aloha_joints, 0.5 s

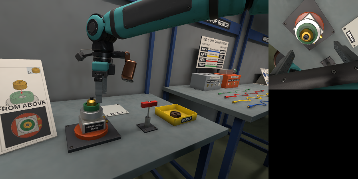R joints -44 -2 102 0 80 143, 475 396 159, -1 0 -100, 99 -17 -1, 104. Camera -12 402 306, 94 -25 -24, -24 -97 7
[-0.762, -0.036, 1.782, 0.003, 1.397, 2.501, 0.95]

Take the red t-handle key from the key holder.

[-0.606, -0.140, 1.878, -0.001, 1.398, 1.280, 0.95]
